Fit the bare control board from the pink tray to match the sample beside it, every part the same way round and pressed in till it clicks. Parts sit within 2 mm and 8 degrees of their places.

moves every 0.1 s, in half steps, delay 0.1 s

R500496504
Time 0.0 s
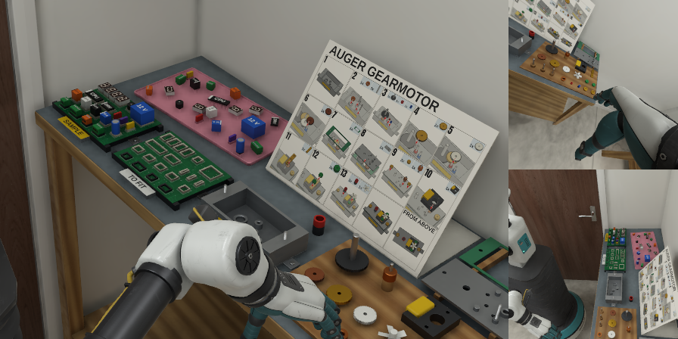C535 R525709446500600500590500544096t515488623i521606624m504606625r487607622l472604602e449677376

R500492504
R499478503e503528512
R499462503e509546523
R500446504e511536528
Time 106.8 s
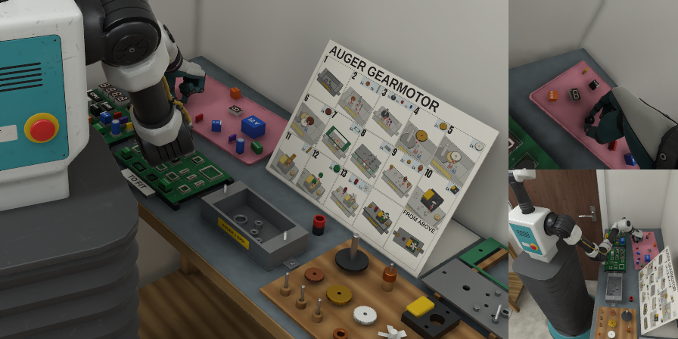C535 R476755671500600499558501582008t515531624i515563625m506544575r490540566l479539560e474713571

Rt500502499i500499499m500500499
Rt500503499i500498499m500500498r500500498l500500498
Rt501505499i500498499m500500497r500500497
Rm500500497l500500497
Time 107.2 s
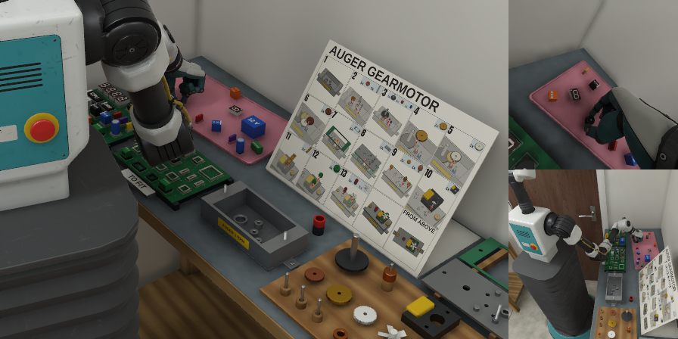C535 R476755671500600499558501582007t515531624i516562625m506544573r490540565l479539559e474713571

Rm500500497r500500498
hold
hold
R499488498
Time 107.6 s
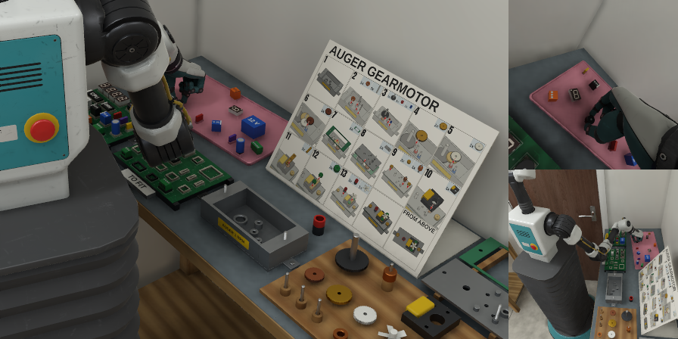C535 R476755671500600499558500582007t515532624i516562625m506544570r490540563l478539556e474713571

R498478496
R499464494
R500454487500502500500
R506456466500506500500
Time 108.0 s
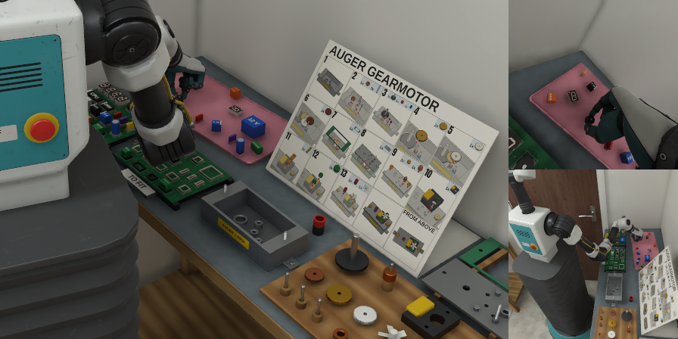C535 R476749670500600500558500581007t516532624i516562625m506544570r490540562l478539556e476713571

R512468441500508500500
R518484412500512500500
R524490391500514500500
R525496380500514500500
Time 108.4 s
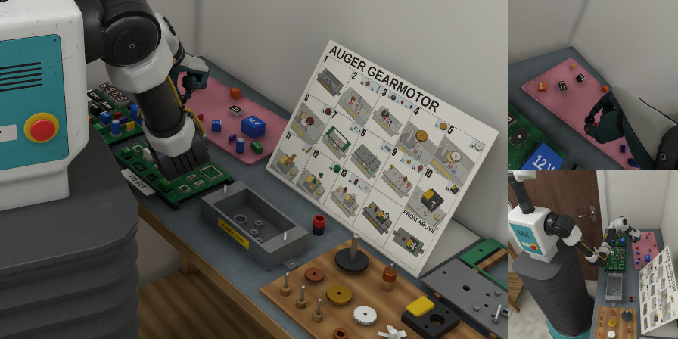C535 R480745655500600500564500577007t516532624i516562625m506544570r490540562l478539556e485716559

R525498380498516501500
R524500378498516501500
R525498380497516499500
R524498387497514499500
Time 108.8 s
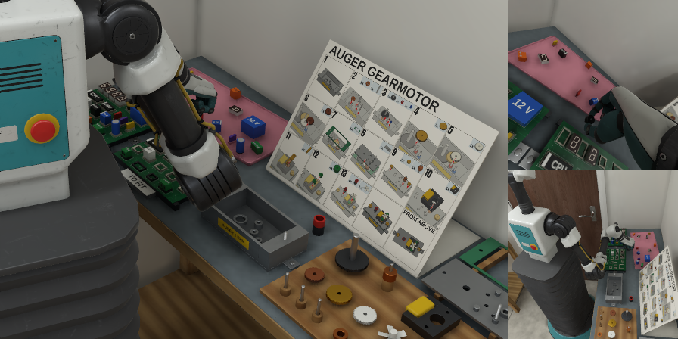C535 R486745630500600500572500569007t516532624i516562625m506544570r490540562l478539556e499715540

R521498399498514501500
R514506427498510501500
R508514452500508500500
R501518479
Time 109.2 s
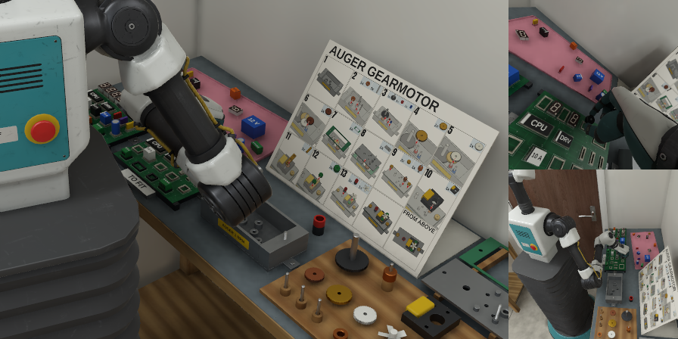C535 R490747614499600500577501564007t516532624i516562625m506544570r490540562l478539556e507710527

R497518495
R496510502497500499500
hold
hold
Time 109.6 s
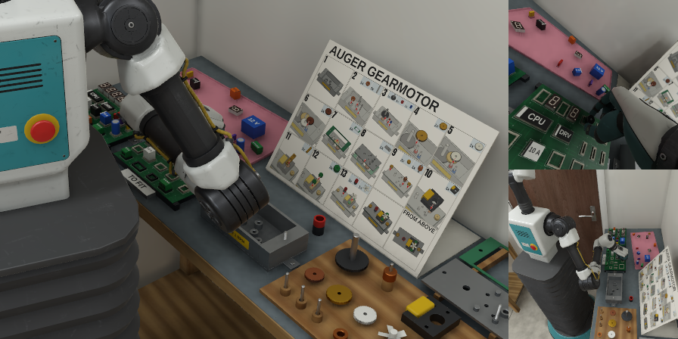C535 R490749613499600499578501563007t516532624i516562625m506544570r490540562l478539556e506710526

hold
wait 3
R497500504
hold
hold
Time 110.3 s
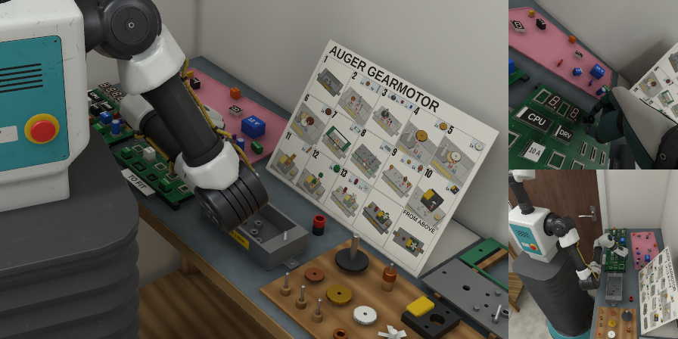C535 R490750614499600499578501563007t516532624i516562625m506544570r490540562l478539556e505711526

hold
R496500500503500501500
R496504500
R497506499
R498508501
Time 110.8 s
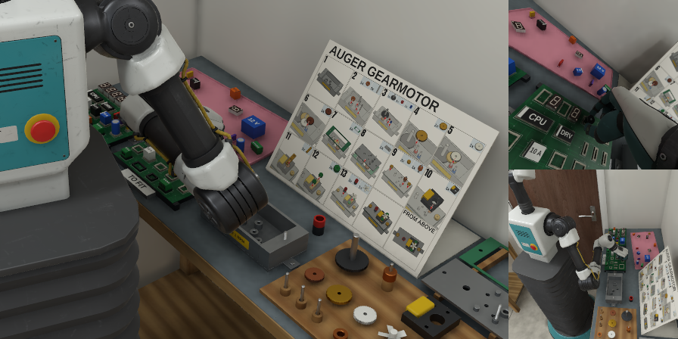C535 R489751614499600500578501563007t516532624i516562625m506544570r490540562l478539556e505711525

R498508501
R496506502
R496502502
hold
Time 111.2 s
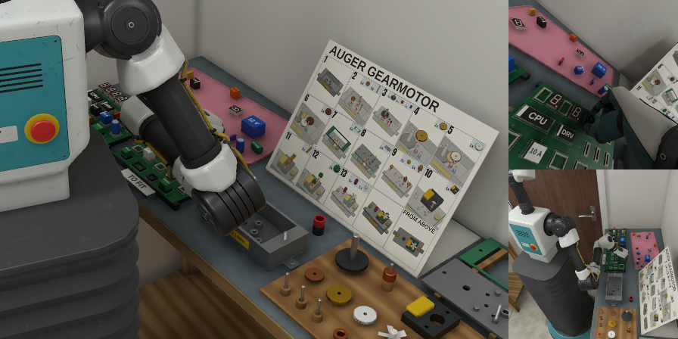C535 R489752614499600500578501563007t515532624i516562625m506544570r490540562l478539556e504711525

hold
R498498501t500501500i500498500
Rt500499500i500499500
R498496501t500498500i500502500
R498494501t500497500i500504500
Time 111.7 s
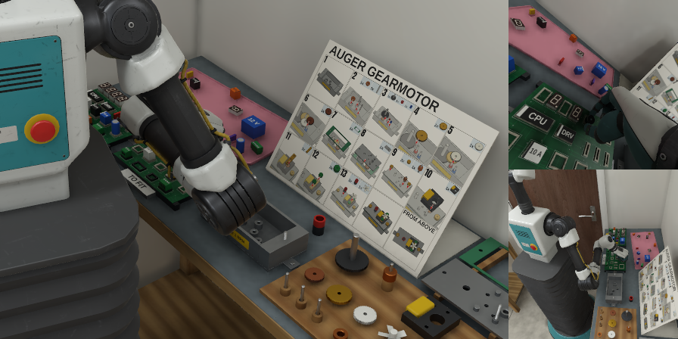C535 R490752614499600500578501563008t515530624i516563625m506544570r490540562l478539556e505711525

R498484501
R496474500t500498500i500502500m500500501r500500501l500500501
R488470494t500498500m500500502r500500502l500500502
R483474488i499501500
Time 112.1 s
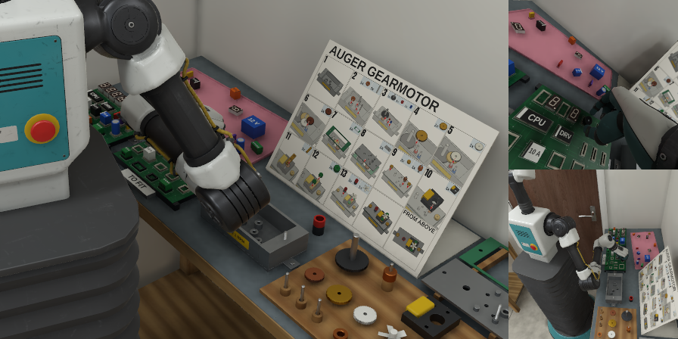C535 R489748613499600500577501563012t515528624i516566625m506544571r490540563l478539557e506710526

R480488485499500498500m500500502r500500502l501500502
R480502485m500500502r500500502
R486510489m500500502
R493512494
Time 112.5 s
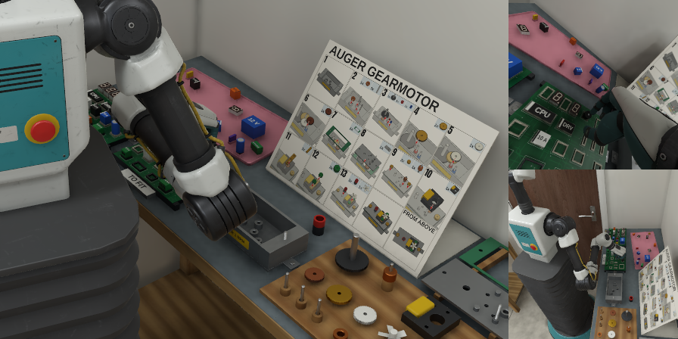C535 R486748610500600500578500563014t515527624i515567625m506544573r490540566l479539559e500713522

R497514499
R497516499497500499500
R498520496496500500500
R498526496
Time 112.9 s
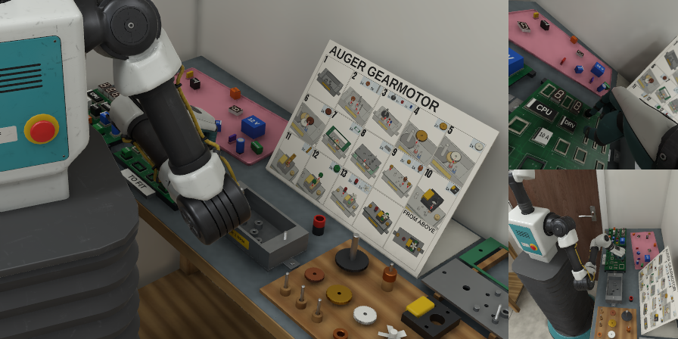C535 R486749610501600500577499563013t515527624i515567625m506544574r490540566l479539559e498714521

R498530496495500503500
R497534495493500503500i500501501
R497536495
Ri500502502
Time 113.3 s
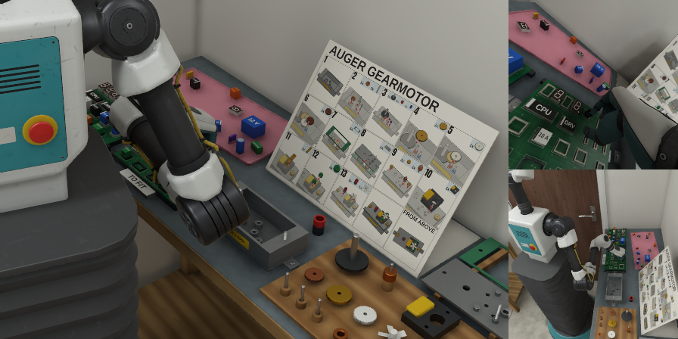C535 R486749610501600502577498563013t515527624i515566624m506544574r490540566l479539559e498714521

hold
hold
R494514496494500505500i500504502
R494496501495500504500i500504503
R497486512i500504502
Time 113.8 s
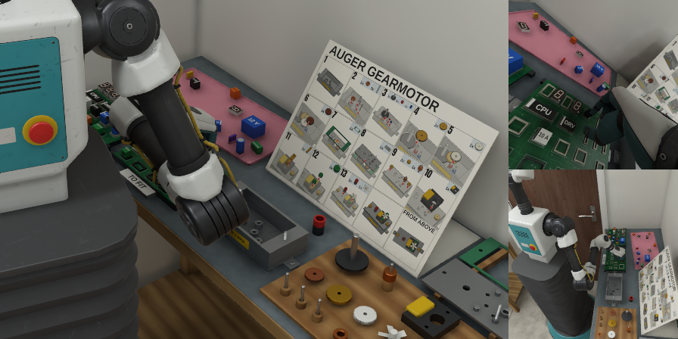C535 R486749610501600501577499563013t515527624i515566626m506544574r490540566l479539559e499714521

R499480529
R499480554498496501500i500500499
R499486578500494500500i500498499
R502492597500494500500i500498499
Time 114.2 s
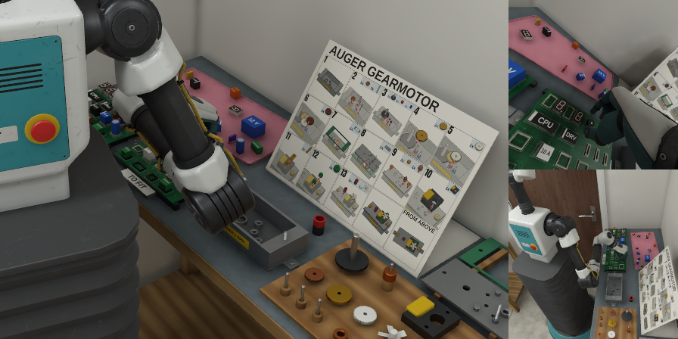C535 R487746620500600500576500565014t515527624i515568626m506544574r490540566l479539559e500714532

R503494605500494500500
R504496611500494500500
R504498607500494500500
R503498600502494499500
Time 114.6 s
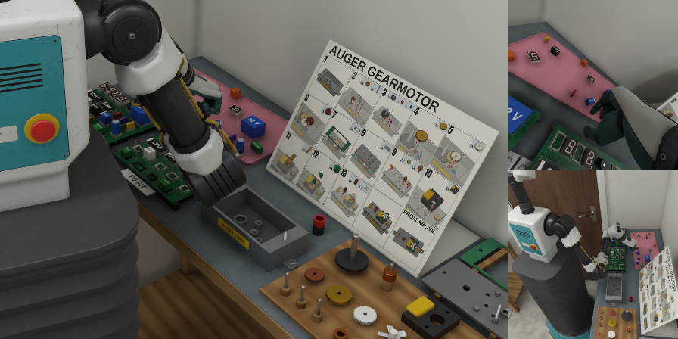C535 R488746642500600499573501568014t515527624i515567626m506544574r490540566l479539559e495714550

R504498591502494499500
R501504566
R500510542
R499516516
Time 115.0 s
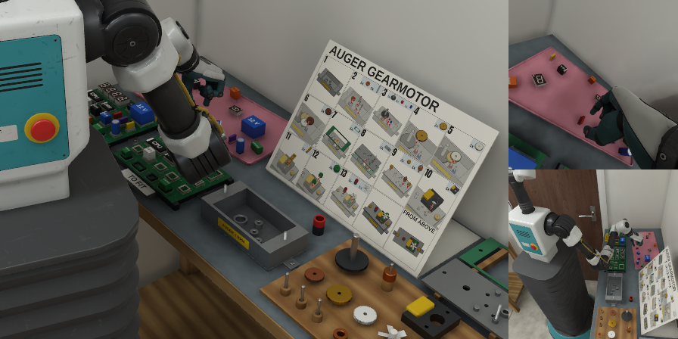C535 R488747657500600499572501570014t515527624i515567626m506544574r490540566l479539559e489713562

R499516503
R499510498
hold
hold
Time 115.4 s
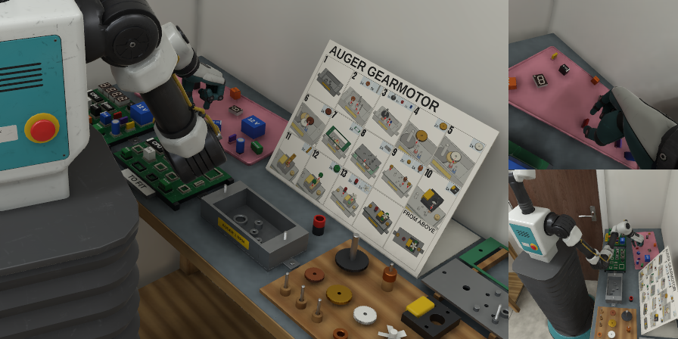C535 R489750657500600500572500570014t515527624i515567626m506544574r490540566l479539559e488714562

hold
hold
hold
R498496496
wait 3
R500506496500498500500
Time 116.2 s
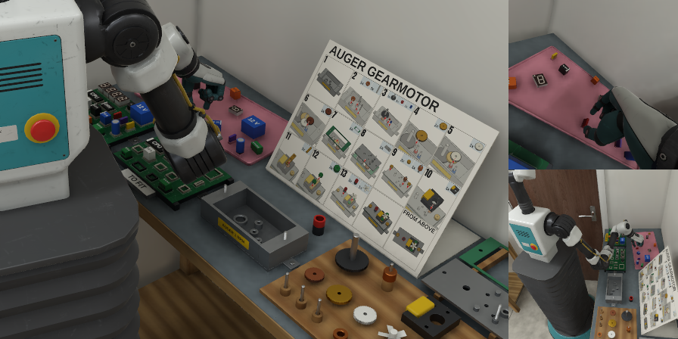C535 R488750657500600500572500570014t515527624i515567626m506544574r490540566l479539559e488714561

R500514496500496500500
R500520496
R498518496t500505500i500494500
R497512499
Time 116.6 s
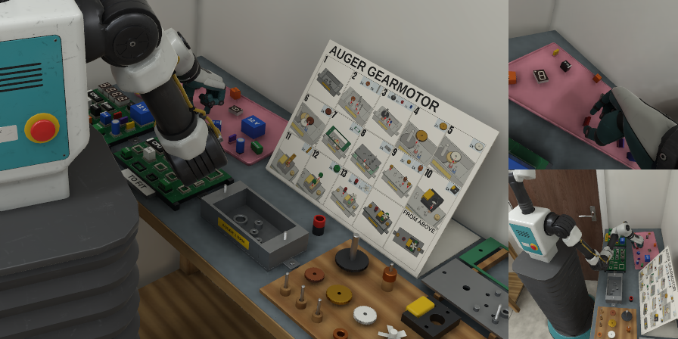C535 R489754657500600500570500571012t515528624i515566626m506544574r490540566l479539559e488714560

R497506499i500494500
Rt500504500i501494500
Rt500503499i500496499r500500499
Rm500500498r500500498l500500498
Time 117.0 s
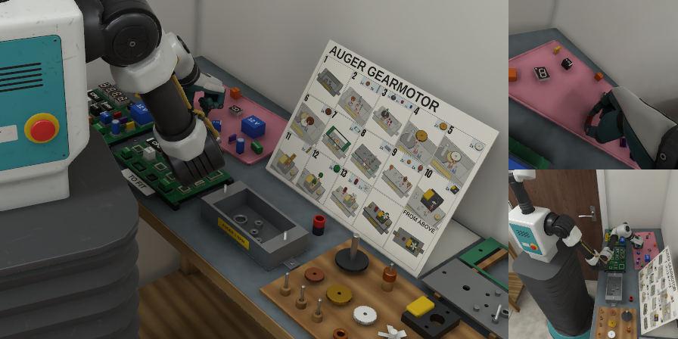C535 R489755657500600500570500571007t515530625i516561626m506544574r490540566l479539559e488715560

Rm500500497r500500497
Rm500500497l500500498
Rm500500498r500501498
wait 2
R497488499
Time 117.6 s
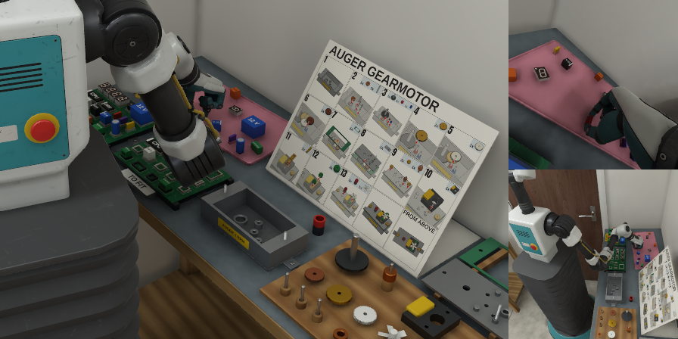C535 R489755657500600500570500571007t515530624i515561626m506544571r490541562l479539557e488715560

R498478496
R498460486
R495450467502500499500
R492450437504502498500
